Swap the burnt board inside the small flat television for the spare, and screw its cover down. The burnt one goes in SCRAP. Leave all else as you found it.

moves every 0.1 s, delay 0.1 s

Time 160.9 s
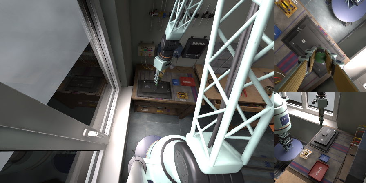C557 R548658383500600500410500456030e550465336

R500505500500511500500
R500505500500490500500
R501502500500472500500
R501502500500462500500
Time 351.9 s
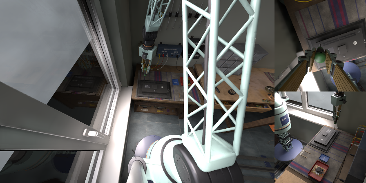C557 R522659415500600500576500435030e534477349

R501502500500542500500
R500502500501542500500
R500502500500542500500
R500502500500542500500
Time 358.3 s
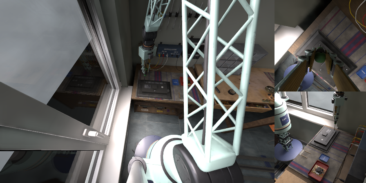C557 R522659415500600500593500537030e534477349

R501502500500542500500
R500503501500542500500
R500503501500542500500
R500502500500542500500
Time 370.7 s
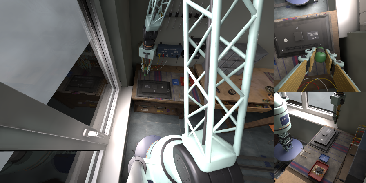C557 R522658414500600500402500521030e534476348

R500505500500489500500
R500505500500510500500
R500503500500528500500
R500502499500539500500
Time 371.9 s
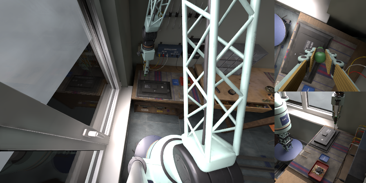C557 R522659414500600500496500600030e534477349

R500502501500542500500
R499502501500542500500
R500502500500542500500
R500502500501542500500
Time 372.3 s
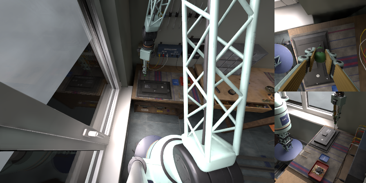C557 R522659415500600500555500584030e534477349

R500502500500541500500
R500503501500541500500
R501503501500542500500
R501502500501542500500
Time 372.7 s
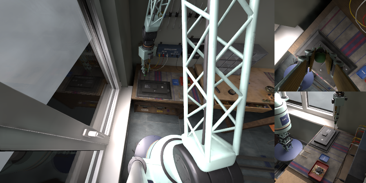C557 R522659415500600500590500544030e534477349

R500502500500542500500
R500502500500542500500
R501502500500542500500
R501503500500542500500
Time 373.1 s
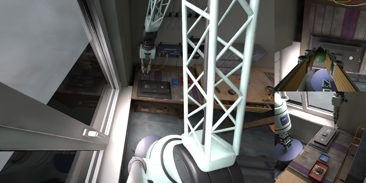C557 R522659415500600500597500476030e534477350

R501503500500542500500
R500502500500542500500
R500502500500542500500
R500503500500542500500
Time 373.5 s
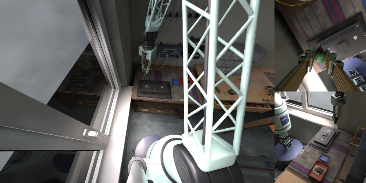C557 R522659415500600500565500424030e534477350

R501503500500542500500
R501503499500542500500
R500502500500542500500
R500502500500542500500
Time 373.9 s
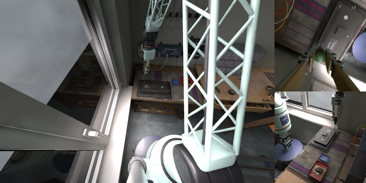C557 R522659415500600500509500400030e534477350

R500502500500539500500
R500502499500524500500
R500502500500509500500
hold
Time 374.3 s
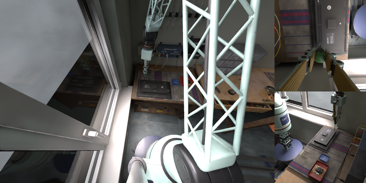C557 R522659415500600500472500404030e534477350

hold
R500499500
R500496500500497500500
R500495500500483500500
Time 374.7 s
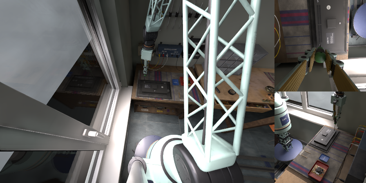C557 R522659415500600500474500404030e535477349

R500497500500467500500
R500500501500460500500
R500500501500459500500
R499500500500459500500
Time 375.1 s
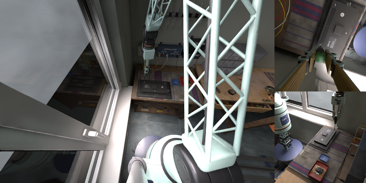C557 R522658415500600499528500404030e535477349

R499499500500459500500
R500500500500459500500
R500500500500458500500
R500500500500458500500
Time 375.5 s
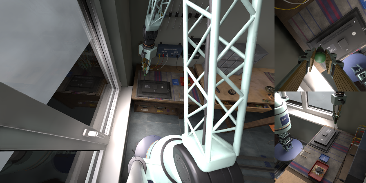C557 R522658415500600499579500438030e534477349

R499499500500459500500
R499499500500459500500
R500500500500459500500
R500500500500458500500
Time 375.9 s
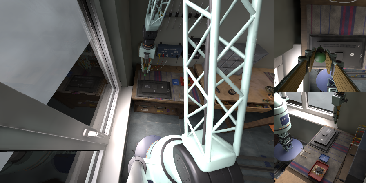C557 R522658415500600500600500496030e534477349

R500500500500459500500
R499500499500459500500
R499500499500458500500
R500500500500458500500
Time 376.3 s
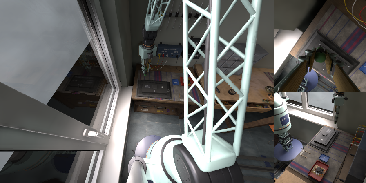C557 R521658415500600500583500555030e534477349

R500500500500459500500
R500500500500459500500
R500500499500459500500
R500499499500459500500
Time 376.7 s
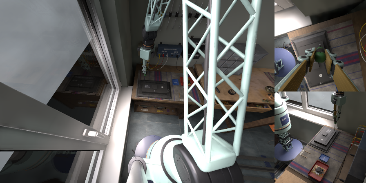C557 R522658415500600500536500593030e534477348

R500499499500459500500
R501500500500458500500
R501500500500458500500
R500500500500458500500
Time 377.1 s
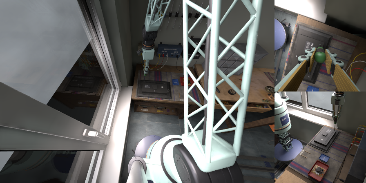C557 R522658414500600500474500596030e534476348

R500499499500459500500
R500500500500459500500
R501500500500459500500
R501500500500459500500
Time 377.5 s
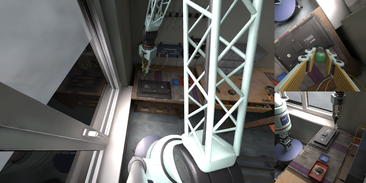C557 R522658414500600500422500563030e534476348

R501500500500459500500
R500501500500458500500
R500502500500468500500
R500501500500484500500
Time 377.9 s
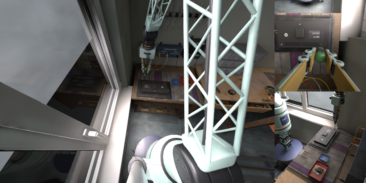C557 R522659414500600500401500511030e534477349

R500500500
hold
hold
R500503500500503500500
R500505500500508500500
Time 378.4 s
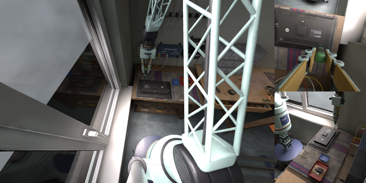C557 R522659414500600500400500508030e534477349

R500505500500521500500
R500503499500533500500
R500504499500539500500
R500504500500541500500
